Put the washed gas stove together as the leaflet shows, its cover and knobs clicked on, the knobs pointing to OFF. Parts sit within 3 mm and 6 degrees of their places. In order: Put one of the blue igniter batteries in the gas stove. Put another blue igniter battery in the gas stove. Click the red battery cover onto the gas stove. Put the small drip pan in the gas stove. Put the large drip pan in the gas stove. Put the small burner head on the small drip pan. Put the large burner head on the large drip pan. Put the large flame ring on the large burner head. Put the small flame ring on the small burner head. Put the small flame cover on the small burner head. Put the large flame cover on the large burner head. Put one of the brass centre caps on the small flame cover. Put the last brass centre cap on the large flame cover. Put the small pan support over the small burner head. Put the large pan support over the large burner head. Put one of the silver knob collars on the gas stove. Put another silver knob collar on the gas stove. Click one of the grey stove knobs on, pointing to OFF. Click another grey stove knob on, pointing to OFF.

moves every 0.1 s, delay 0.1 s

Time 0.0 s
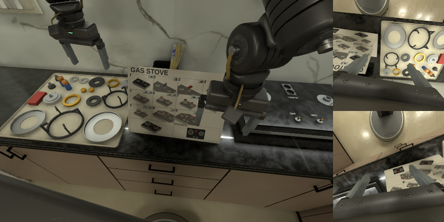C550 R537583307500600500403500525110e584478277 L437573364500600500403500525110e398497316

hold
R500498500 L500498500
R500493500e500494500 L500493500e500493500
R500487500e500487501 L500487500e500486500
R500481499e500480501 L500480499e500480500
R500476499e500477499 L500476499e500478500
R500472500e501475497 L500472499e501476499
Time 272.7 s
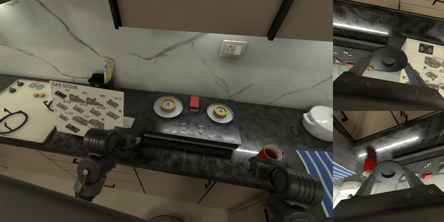C550 R590648306514583554403500525078e573646213 L459648338513583554403500524094e428646248

R501499499 L501499500
hold
hold
hold
hold
R499501515499501500500 L509500512499499500500 B500500500
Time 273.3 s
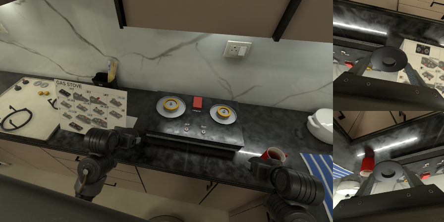C550 R590647306514583554403500525078e572646213 L459648338513583554403500524094e428646248

R497503532498502501500 L519502525497498500500
R497505549496502502500 L528504539496497501500
R496506558495503502500 L534505547495497501500
R495505563495503502500 L536504550495497501500
R495504562496503502500 L537504549495497500500
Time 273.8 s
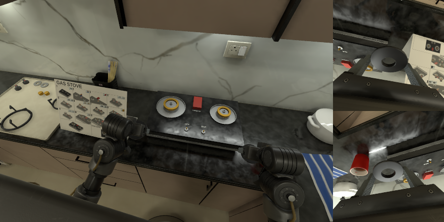C550 R589650326515587548404500529078e579644238 L471650355509586549402500520094e434643273

R494504561496504502500 L538503548496497500500
R494504562496504502500 L538503549496497500500
R495504563496503502500 L538503550495496500500
R494505564496503502500 L539504550495496500500
R494505562496504502500 L537504549495497500500
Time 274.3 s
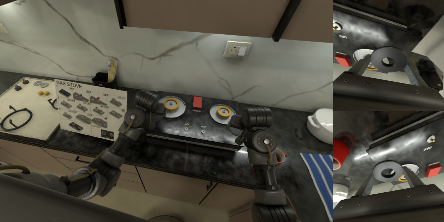C550 R586652356514590540406500534078e580634263 L488652378506590543401500514094e447635295

R494504559496503502500 L536503547496497500500
R495502552497503502500 L532502541496497500500
R495502543498502501500 L527502534497498500500
R496506530498502501500 L519505523498499500500
R497509518 L512508513499499500500
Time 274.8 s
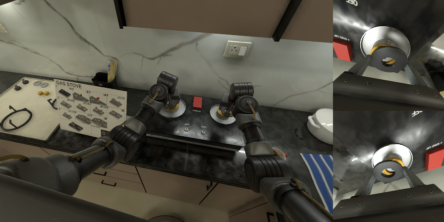C550 R584655386514594532408500540078e575611292 L506655402503594535400500508094e467613317

R498506507 L505507504
R499502501 L502502500
hold
hold
R500503500 L499503499
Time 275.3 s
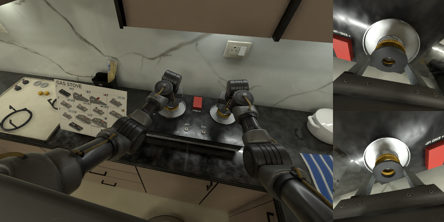C550 R583658390514594532409500541078e574609295 L508658405502594534400500507094e469611319

R500507501 L499507499
R499507501 L499508500
R499505500 L499506500
R499504499 L500504499
R500505499 L500503499
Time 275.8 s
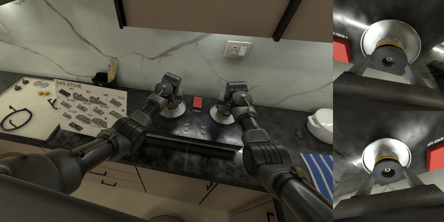C550 R583661390514594531409500541078e574608295 L508661405502594534400500507094e468612318

R500504499 L500504499
R500504500 L500504499
hold
hold
hold
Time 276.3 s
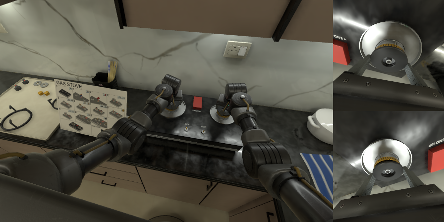C550 R583662390514594532409499541077e574608295 L508663405502594534400500507094e469612318

R500500499
R500498499
R501497499
R501497499
R500499499
hold
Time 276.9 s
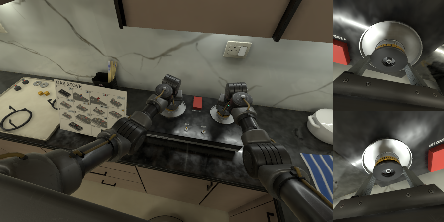C550 R584662390514594531409500541077e574608295 L508663405502594534400500507094e469612318

R500501499
R500501500
R500502499
R500502499
hold
R500502499499500500500
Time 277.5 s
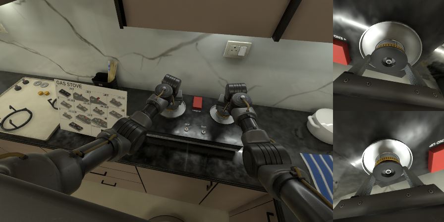C550 R584662390514594532409500541077e574608295 L508663405502594534400500507094e469612318

hold
hold
R500500499
R499498499
R499497499
hold
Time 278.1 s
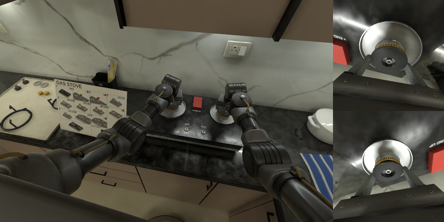C550 R583662390514594531409500541077e574608295 L508663405502594534400500507094e469612318

R499499499
R499500499
R500501499
R500502500
hold
R500503500
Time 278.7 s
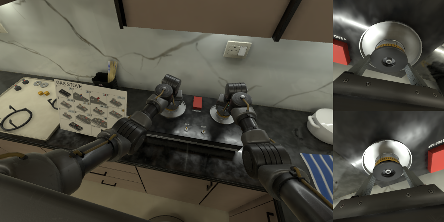C550 R583662390514594531409500541077e574608295 L508663405502594534400500507094e469612318

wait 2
R500500500
R500498500
R501497499
hold
R501499499
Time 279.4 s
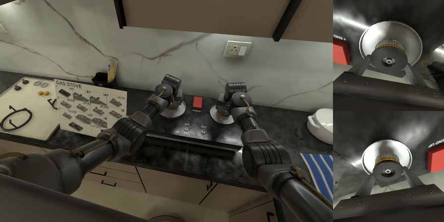C550 R583661390514594531409500541077e574608295 L508663405502594534400500507094e469612318

R500501499
hold
R500502500
R500502500
hold
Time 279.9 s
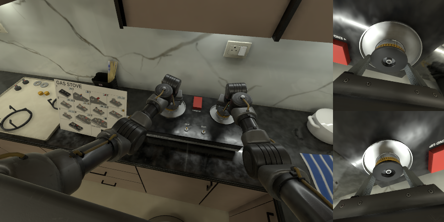C550 R584662390514594531409500541077e574608295 L508663405502594534400500507094e469612318

R500503499
hold
hold
R500500500
R500498501
R500497501
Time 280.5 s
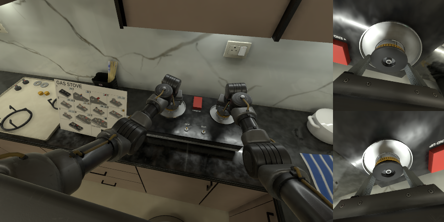C550 R584662390514594531409500541077e574608295 L508663405502594534400500507094e469612318

R500497501
R499499501
R499500500
R500501500
R501502499
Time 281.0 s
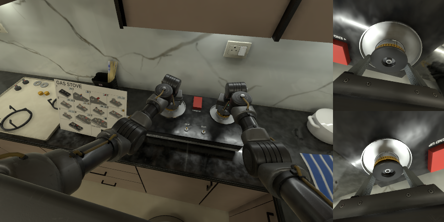C550 R583662391514594531409500541077e574607296 L508663405502594534400500507094e469612318

hold
R500502499
hold
hold
hold
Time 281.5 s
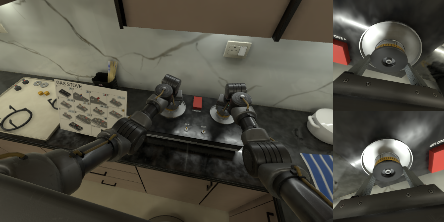C550 R584663391514594531409500541077e574607296 L508663405502594534400500507094e469612318

R500500500500500500514 L500500500500500499513
hold
L500500500500500500500
hold
R500498500 L500498500
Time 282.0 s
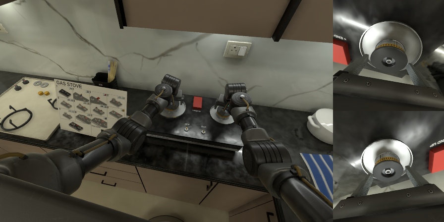C550 R584663391514594531409500541091e574607296 L508663405503594534400500507107e469612318

R500489499 L499489499
R500481496 L497481497
R502480481502499499500 L490479486502501500500
R503484463503498499500 L480482473503502499500
R504490447504497498500 L471488460504503499500
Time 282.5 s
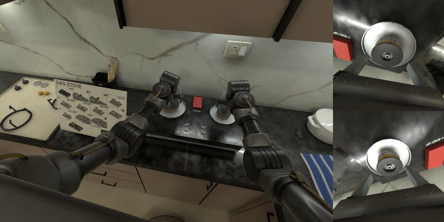C550 R584656383514593533408500540091e576616287 L504655399504593536400501509107e463619313

R504492441505497498500 L466492454505503499500
R505495437504497498500 L464495450505503500500
R505495438504496498500 L464495451505504500500
R505496439504496498500 L464496452504504500500
R505496439504497498500 L464496452504503499500
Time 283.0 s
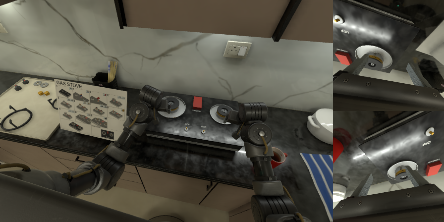C550 R586652353515589542406500534091e581636259 L486652375508589544401501515107e446637292

R505495439504497498500 L464496452504503499500
R505495439504496498500 L464495452505503500500
R505495439504496499500 L465495452505504500500
R504495442504497499500 L467496455504504500500
R504496448503497499500 L470497460503503500500
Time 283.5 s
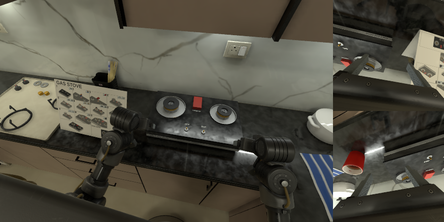C550 R588649322514585550404499528091e578645230 L469649351512585551402501522107e434645265

R504497457503497498500 L475497466503502500500
R504498466 L480498473503501500500
R503498474502499499500e489500473 L484498480502501500500
R502499485e491500485 L491499490501501500500
Re496500494 L496500497
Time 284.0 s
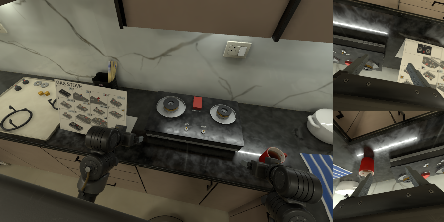C550 R590648306513583554403500524091e572646213 L459647338514583554403501524107e431646248

hold
hold
hold
hold
hold
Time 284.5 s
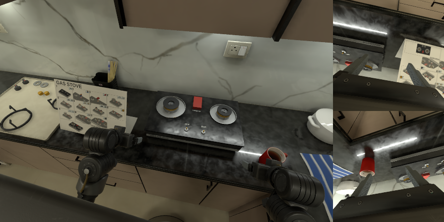C550 R590648305514583554403500525091e572646212 L459648338514583554403500524107e431646248

hold
L500500500
hold
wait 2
B500500501
B500500506
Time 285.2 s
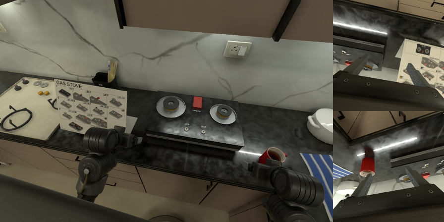C550 R590648305514583554403500525091e572646213 L459648338514583554403500524107e431646248

B500500513
B500500520
B500500526
R499499501 L499500500 B500500533
B500500539
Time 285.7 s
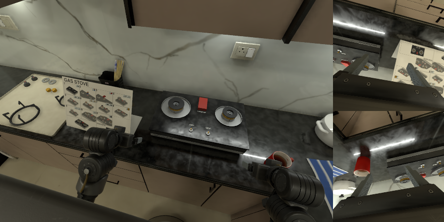C550 R590648305514583554403500525091e572646212 L459648338514583554403500524107e431646248

R499500500 L499500499 B500500545
B500500550
B500500556
B500500561
R500500501 B500500566
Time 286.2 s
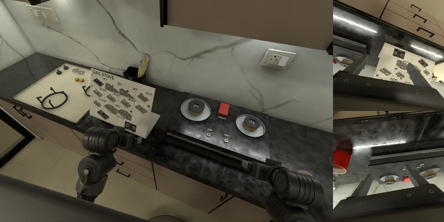C550 R590648306514583554403500525091e572646213 L459648338514583554403500524107e431646248

R500500501500499500500 B500500571
L499500500 B500500574
B500500577
B500500580
B500500583
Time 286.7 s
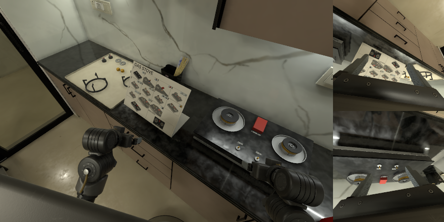C550 R590648306513583554403500524091e572646215 L458648338514583554403500524107e430646245

R499500500 B500500585
B500500587
L500500500500499500500 B500500589
B500500589
B500500589
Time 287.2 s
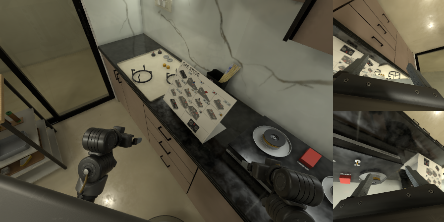C550 R589648306513583554403500524091e572646215 L458648338514583554403500524107e430646245

B500500589
B500500588
B500500585
B500500584
B500500581
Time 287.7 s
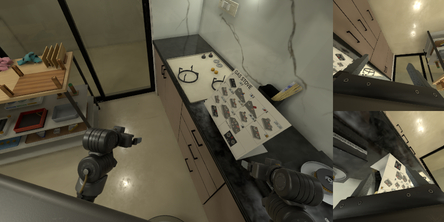C550 R589648306513583554403500524091e572646215 L458648338514583554403501524107e430646245

B500500577
B500500574
B500500570
B500500566
B500500561
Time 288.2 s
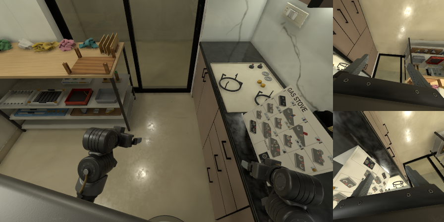C550 R589648306513583554403500524091e572646213 L458648338514583554403501524107e431646248

R501500499 B500500556
B500500550
L501500500 B500500544
B500500538
L501500500500501500500 B500500532
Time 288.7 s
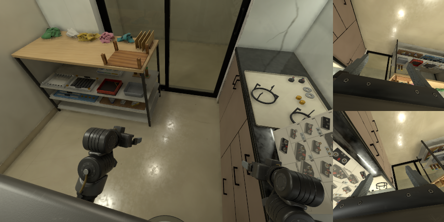C550 R590648306513583554403500524091e572646214 L459648338514583554403501523107e431646247

B500500526
B500500519
R501499499 B500500512
R501499499500501500500 B500500506
hold
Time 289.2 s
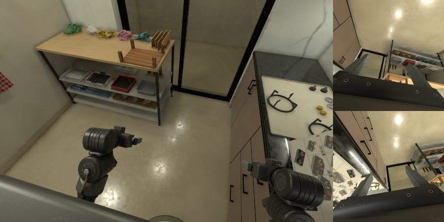C550 R590648306513583554403500524091e572646213 L459648338514583554403501524107e432646248

hold
hold
B502500500
B507500500
B513500500
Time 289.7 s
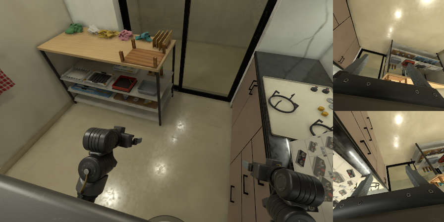C550 R590647306514583554403500525091e572646213 L459648338514583554403501524107e431646248

B519500500
B524500500
B530500499
B536500499
B541500499
